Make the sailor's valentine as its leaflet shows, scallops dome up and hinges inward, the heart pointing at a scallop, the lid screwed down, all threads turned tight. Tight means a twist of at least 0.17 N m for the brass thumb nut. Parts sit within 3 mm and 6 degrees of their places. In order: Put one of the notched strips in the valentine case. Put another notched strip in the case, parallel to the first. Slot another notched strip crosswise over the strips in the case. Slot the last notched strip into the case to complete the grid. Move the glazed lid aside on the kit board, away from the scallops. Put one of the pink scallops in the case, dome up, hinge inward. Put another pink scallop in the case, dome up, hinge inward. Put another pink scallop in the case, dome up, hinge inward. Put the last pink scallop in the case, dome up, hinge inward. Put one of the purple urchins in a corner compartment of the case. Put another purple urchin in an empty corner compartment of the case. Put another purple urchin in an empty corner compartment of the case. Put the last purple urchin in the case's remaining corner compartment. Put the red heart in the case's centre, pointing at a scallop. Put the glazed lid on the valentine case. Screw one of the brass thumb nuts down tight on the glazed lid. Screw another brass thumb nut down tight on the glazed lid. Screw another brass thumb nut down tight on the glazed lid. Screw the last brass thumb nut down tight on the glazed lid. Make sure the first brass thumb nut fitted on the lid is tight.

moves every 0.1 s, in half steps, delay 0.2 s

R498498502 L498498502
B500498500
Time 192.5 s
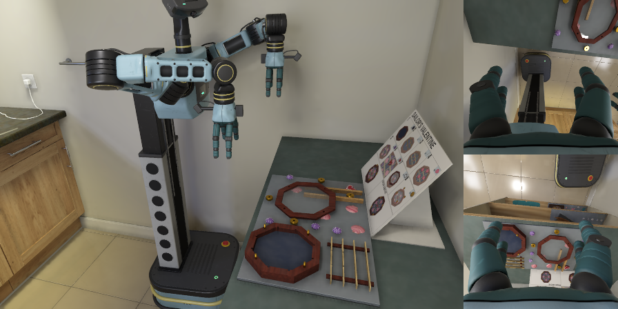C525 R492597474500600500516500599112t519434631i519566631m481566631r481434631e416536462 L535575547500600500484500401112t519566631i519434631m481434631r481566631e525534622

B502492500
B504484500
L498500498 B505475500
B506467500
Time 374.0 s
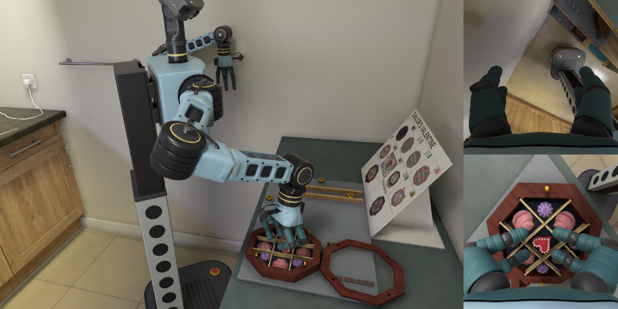C525 R526646419484598491449500586029t519477609i519523609m481523609r481476609e469564396 L487590625500600500534500406112t519566631i519434631m481434631r481566631e417560640

hold
hold
hold
Rr500500501
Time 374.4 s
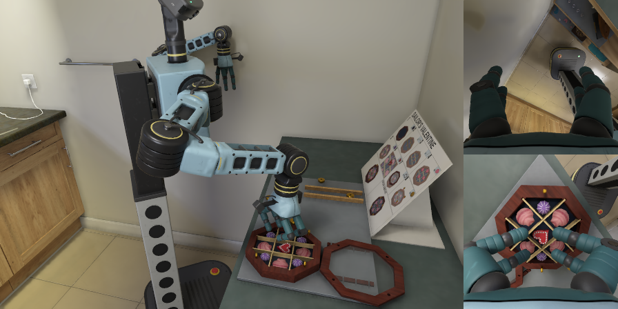C525 R526640419490599494449500586029t519477609i519523609m481523609r481477609e463563397 L487590625500600500534500406112t519566631i519434631m481434631r481566631e417560640

Rt500495507i500506507m500505507r500495507
Rt500482518i500519518m500518518r500482518
Rt500469521i500533521m500533521r500467521
Rt500466514i500533515m500533515r500467515
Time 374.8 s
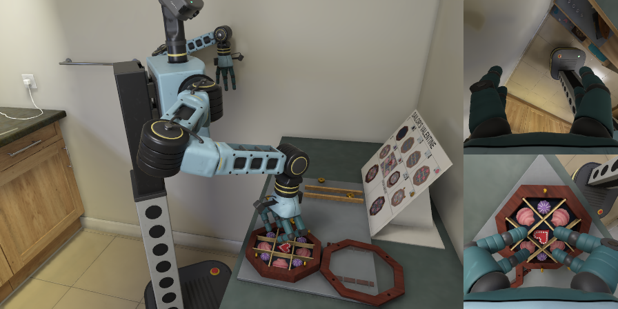C525 R526640419489599494449500586036t519474614i519526613m481526613r481474613e463563397 L487590625500600500534500406112t519566631i519434631m481434631r481566631e417560640

Rt500478505i500526506m500526506r500474506
Rt500488499m500514500r500486500
Rt500495499
hold
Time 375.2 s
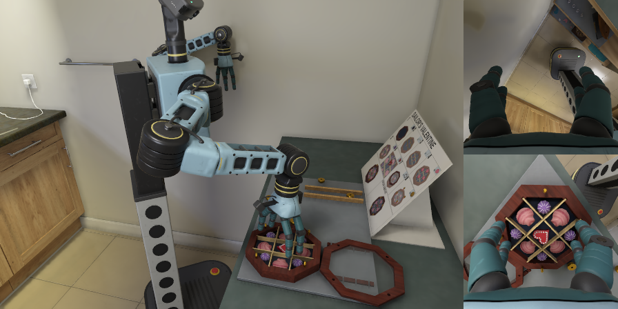C525 R526640419489599494449500586109t518437632i519562632m481562632r481438632e463563397 L487590625500600500534500406112t519566631i519434631m481434631r481566631e417560640

R500496498t500499500m500501500
R504476498e496508502
R511454493
R531432485
R554422473
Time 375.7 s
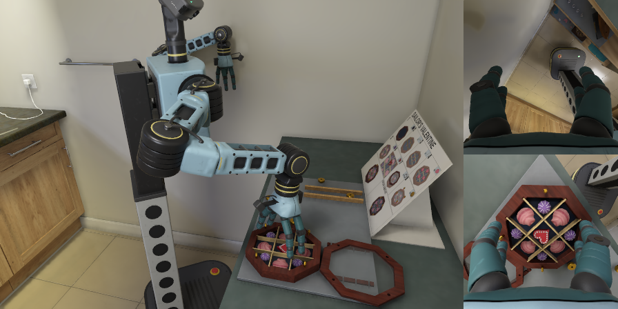C525 R526639419489599494449500586112t518434631i519566631m481566631r481434631e463563397 L487589625500600500534500406112t519566631i519434631m481434631r481566631e417560640

R580426460
R600440452e587506487
R611456447
R617468444
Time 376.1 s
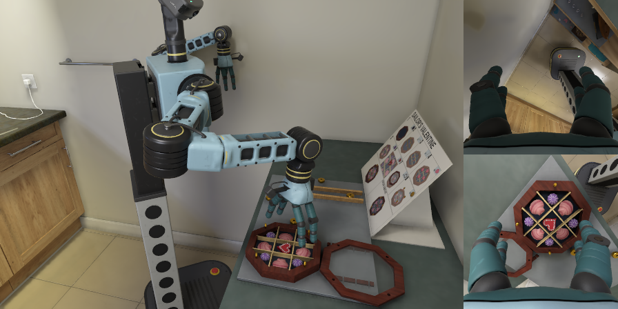C525 R534627415490599494449500586112t518434631i519566631m481566631r481434631e467563396 L487590625500600500534500406112t519566631i519434631m481434631r481566631e416559640

R617478442
R617484442
R617490442
R619494442
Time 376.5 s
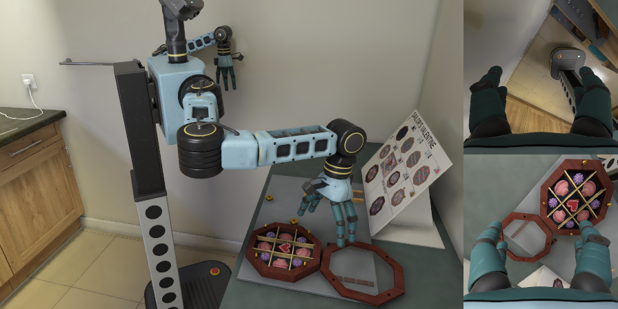C525 R551621407489599495449499586112t518434631i519566631m481566631r481434631e485563396 L487589625500600500534500406112t519566631i519434631m481434631r481566631e417560640

R617500442
R611504445
R596510452
R577514462
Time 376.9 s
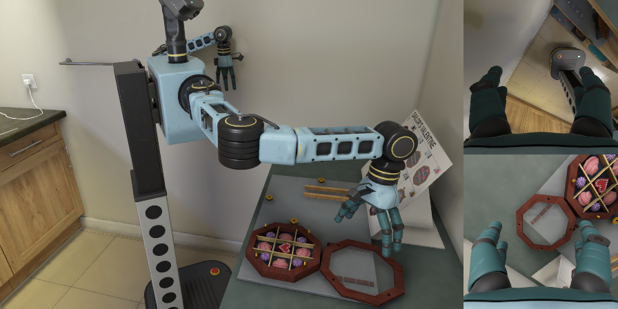C525 R572619398488599495449498586112t518434631i519566631m481566631r481434631e504561400 L487589625500600500534500406112t519566631i519434631m481434631r481566631e417560640

R546512475
R521506488
hold
hold
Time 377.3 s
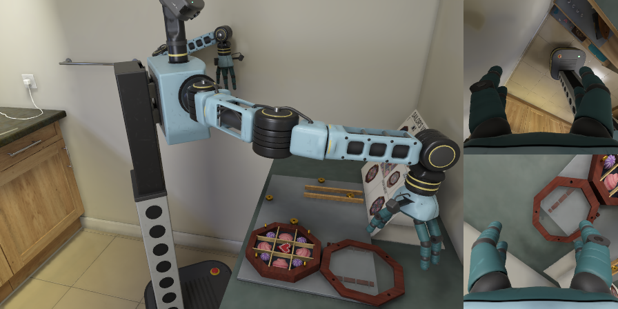C525 R589621390488599495449498586112t518434631i519566631m481566631r481434631e521561409 L487590625500600500534500406112t519566631i519434631m481434631r481566631e416560640

hold
hold
B499496494
B498490483
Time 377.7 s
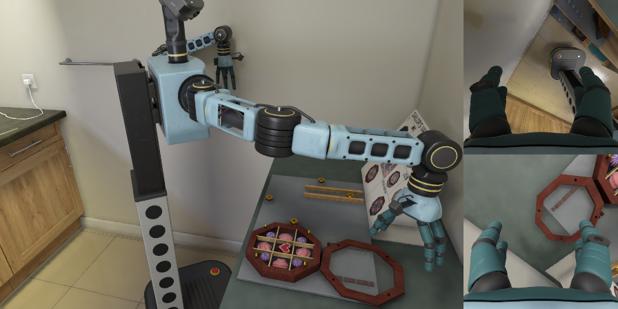C525 R590622389489599494449500586112t518434631i519566631m481566631r481434631e521561410 L487589625500600500534500406112t519566631i519434631m481434631r481566631e416560640

B497482469
B495475457
B493469446
B491464436
